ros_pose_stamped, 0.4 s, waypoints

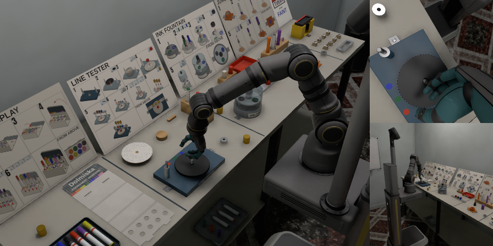R 422 288 944, 70 14 -70, -69 -13 -71, 23, tips 13 21 104, 20 57 105, 5 57 105. Base. Camera -266 1132 1920, 50 -61 -62, -78 -63 -1
pose: {position: {x: 0.4225, y: 0.2881, z: 0.9443}, orientation: {x: -0.712, y: 0.587, z: -0.245, w: 0.298}}
gripper: {position: 0.0234}
thumb: {thumb_x: 0.0129, thumb_y: 0.0213, thumb_z: 0.1044}
index: {index_x: 0.0203, index_y: 0.0575, index_z: 0.1055}
middle: {middle_x: 0.0051, middle_y: 0.0571, middle_z: 0.1053}
base: {forward: 0.0000, left: 0.0000, turn_left: 0.000}

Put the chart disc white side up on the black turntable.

pose: {position: {x: 0.5309, y: 0.3125, z: 0.9279}, orientation: {x: -0.751, y: 0.555, z: -0.213, w: 0.286}}
gripper: {position: 0.0236}
thumb: {thumb_x: 0.0128, thumb_y: 0.0210, thumb_z: 0.1045}
index: {index_x: 0.0203, index_y: 0.0574, index_z: 0.1055}
middle: {middle_x: 0.0051, middle_y: 0.0573, middle_z: 0.1054}
